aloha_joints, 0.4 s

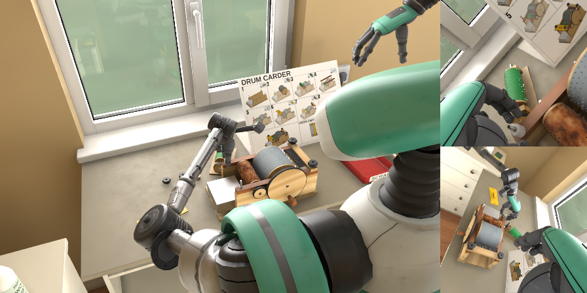R joints 91 53 -40 69 104 -113 -45, 477 -335 1280, -1 1 -100, 28 96 1, 96, tips 15 -12 123, 21 106 124, 4 106 125, -13 107 122, -28 104 102. L joints 60 25 -54 85 38 -73 31, 603 70 972, 0 2 -100, -96 27 0, 30, tips 15 -24 125, 23 -69 126, 7 -69 126, -10 -40 66, -21 -39 59. Torso joints 315. Base. Camera -215 330 1655, 77 -23 -59, -32 -95 -5
[1.042, 0.437, -0.943, 1.487, 0.660, -1.281, 0.534, 0.31, 0.015, -0.024, 0.125, 0.023, -0.069, 0.126, 0.007, -0.069, 0.126, -0.010, -0.040, 0.066, -0.021, -0.039, 0.059, 1.596, 0.921, -0.690, 1.212, 1.822, -1.972, -0.788, 1.00, 0.015, -0.012, 0.123, 0.021, 0.106, 0.124, 0.004, 0.106, 0.125, -0.013, 0.107, 0.122, -0.028, 0.104, 0.102, 0.315, 0.000, 0.000, 0.000]

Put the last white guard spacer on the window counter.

[1.040, 0.440, -0.943, 1.495, 0.660, -1.284, 0.537, 0.19, 0.015, -0.030, 0.125, 0.023, -0.062, 0.126, 0.007, -0.063, 0.126, -0.010, -0.041, 0.066, -0.021, -0.039, 0.059, 1.596, 0.921, -0.690, 1.212, 1.822, -1.972, -0.788, 1.00, 0.015, -0.012, 0.123, 0.021, 0.106, 0.124, 0.004, 0.106, 0.125, -0.013, 0.107, 0.122, -0.028, 0.104, 0.102, 0.315, 0.000, 0.000, 0.000]
